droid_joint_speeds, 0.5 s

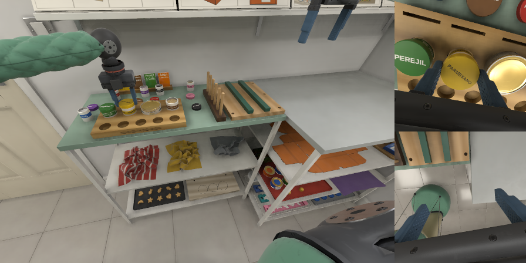R joints 16 119 5 115 124 -96 24, 505 -542 309, 0 0 -100, 0 -100 0, 110. L joints 102 34 -93 105 99 -91 62, 743 60 75, 1 0 -100, -13 -99 -1, 58. Torso joints 482. Base. Camera 138 -31 398, 70 -25 -67, -34 -94 0

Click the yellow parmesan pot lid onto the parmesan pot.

[0.00, 0.00, 0.00, 0.00, 0.00, 0.00, 0.00, 0.00, -0.01, 0.00, -0.01, 0.00, -0.01, 0.01, 0.00, 0.33, 0.000, 0.000, 0.000, 0.000]
